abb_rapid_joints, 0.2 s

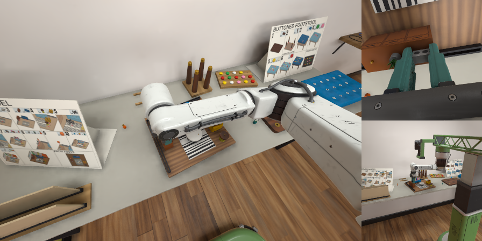R joints 37 67 -100 126 66 -95 -7, 725 154 93, 0 0 -100, -99 -11 0, 23. Torso joints 411. Base. Head -20 57. Camera 508 171 558, 51 -18 -84, -34 -94 0
MoveAbsJ [36.9,67.2,-100.1,125.6,65.6,-95.4,-7.0], vmax, fine, tool0;
g_MoveTo 23.4;
Set_torso [411.1];
Set_base [0.0,0.0,0.0];
Set_head [-20.0,57.4];

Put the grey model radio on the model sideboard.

MoveAbsJ [36.9,67.1,-100.3,125.5,65.4,-95.3,-7.1], vmax, fine, tool0;
g_MoveTo 33.3;
Set_base [0.1,0.0,0.0];
